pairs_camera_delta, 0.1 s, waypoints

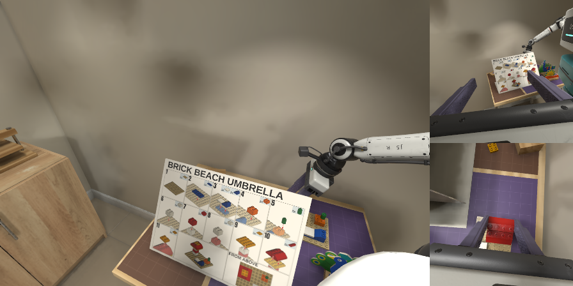R 269 198 674, -33 70 63, 44 -48 76, 63. L -401 208 123, 59 -28 75, 80 28 -53, 128. Base. Head -37 32. Camera 619, 0 -85 -53

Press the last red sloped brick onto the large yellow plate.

R: position x=+3 y=+3 z=+3 rotation rx=-0.1 ry=-0.4 rz=-0.4 grip=-10 | L: position x=+0 y=+0 z=+0 rotation rx=+0.0 ry=-0.3 rz=-0.1 | base forward=+0 left=+0 turn_left=+0.0 | head pan=+0.6 tilt=+0.0
